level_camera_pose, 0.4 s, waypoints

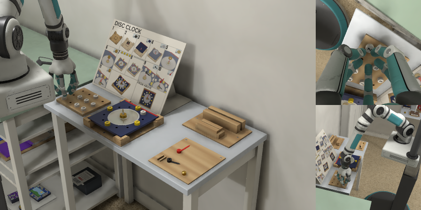R -389 870 1656, 0 100 0, 93 0 36, 26, tips 0 -21 147, 20 -6 147, 12 17 146, -12 17 146, -20 -6 146. Base. Camera 923, -1 49 87, 100 1 0
R403717664500600500593500536026t500500500i500500500m500500500r500500500l500500500 B500500500

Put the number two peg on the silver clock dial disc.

R400724665500600501593500536026m500499500l501500500
